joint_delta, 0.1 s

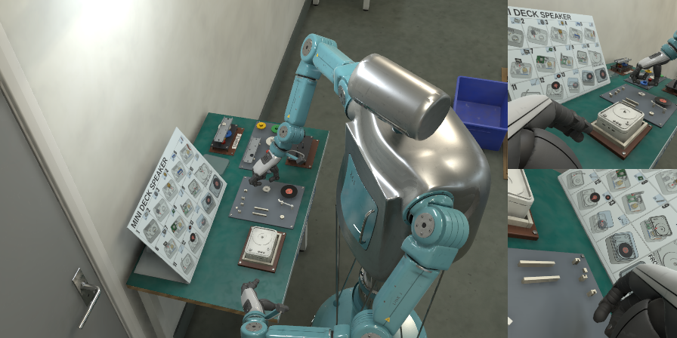R joints 2 81 -60 114 -16 -28 95, 286 -390 846, 0 0 -100, 100 10 0, 14, tips 17 26 105, 17 68 105, 6 43 73. L joints 37 22 -37 67 94 -82 -28, 398 85 938, -64 -37 -67, -50 86 0, 96, tips 15 12 123, 21 -106 124, 4 -106 125. Torso joints 427. Base. Camera 556 856 2367, -12 -65 -75, -97 25 -6

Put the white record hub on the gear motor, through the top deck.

R494482501459481530503502t500495501i499505502m500500502 B500500500
